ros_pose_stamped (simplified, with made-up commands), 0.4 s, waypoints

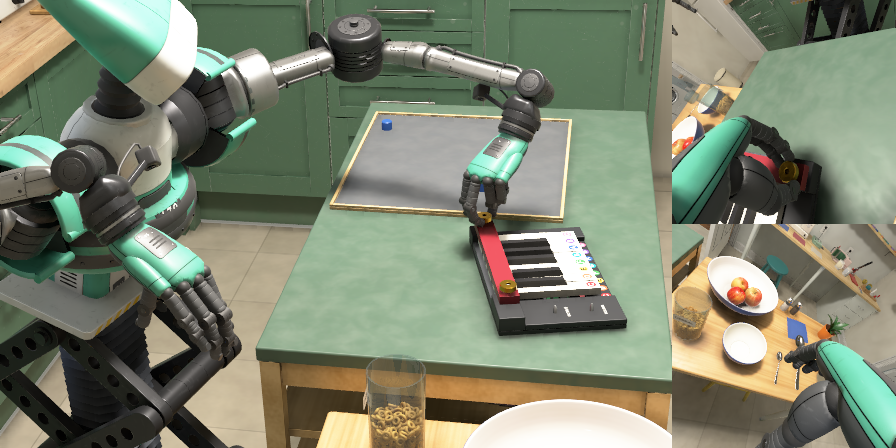R 403 -332 218, 1 0 -100, 100 1 1, 96, tips 15 -12 123, 21 106 124, 4 106 125, -13 107 122, -28 104 102. L 517 363 64, 1 1 -100, 36 93 1, 22, tips 15 -29 124, 24 -65 125, 6 -67 126, -10 -43 56, -22 -42 50. Base. Camera 1086 -1215 915, -42 78 -46, 89 45 -4
right_pose: {position: {x: 0.4026, y: -0.3318, z: 0.2180}, orientation: {x: 0.704, y: 0.710, z: 0.003, w: 0.000}}
right_gripper: {position: 0.0960}
right_thumb: {thumb_x: 0.0150, thumb_y: -0.0121, thumb_z: 0.1231}
right_index: {index_x: 0.0211, index_y: 0.1057, index_z: 0.1242}
right_middle: {middle_x: 0.0040, middle_y: 0.1063, middle_z: 0.1253}
right_ring: {ring_x: -0.0125, ring_y: 0.1067, ring_z: 0.1216}
right_little: {little_x: -0.0281, little_y: 0.1044, little_z: 0.1022}
left_pose: {position: {x: 0.5171, y: 0.3625, z: 0.0644}, orientation: {x: 0.183, y: 0.983, z: 0.004, w: 0.003}}
left_gripper: {position: 0.0217}
left_thumb: {thumb_x: 0.0150, thumb_y: -0.0292, thumb_z: 0.1244}
left_index: {index_x: 0.0237, index_y: -0.0652, index_z: 0.1249}
left_middle: {middle_x: 0.0065, middle_y: -0.0666, middle_z: 0.1258}
left_ring: {ring_x: -0.0102, ring_y: -0.0428, ring_z: 0.0555}
left_little: {little_x: -0.0219, little_y: -0.0420, little_z: 0.0504}
base: {forward: 0.0000, left: 0.0000, turn_left: 0.000}

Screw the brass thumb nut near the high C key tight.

right_pose: {position: {x: 0.4026, y: -0.3319, z: 0.2182}, orientation: {x: 0.704, y: 0.710, z: 0.003, w: 0.001}}
right_thumb: {thumb_x: 0.0149, thumb_y: -0.0120, thumb_z: 0.1231}
left_pose: {position: {x: 0.5161, y: 0.3624, z: 0.0672}, orientation: {x: -0.244, y: 0.970, z: 0.003, w: 0.002}}
left_gripper: {position: 0.0298}
left_thumb: {thumb_x: 0.0150, thumb_y: -0.0252, thumb_z: 0.1244}
left_index: {index_x: 0.0237, index_y: -0.0692, index_z: 0.1249}
left_middle: {middle_x: 0.0065, middle_y: -0.0706, middle_z: 0.1258}
left_ring: {ring_x: -0.0106, ring_y: -0.0423, ring_z: 0.0560}
left_little: {little_x: -0.0215, little_y: -0.0420, little_z: 0.0504}
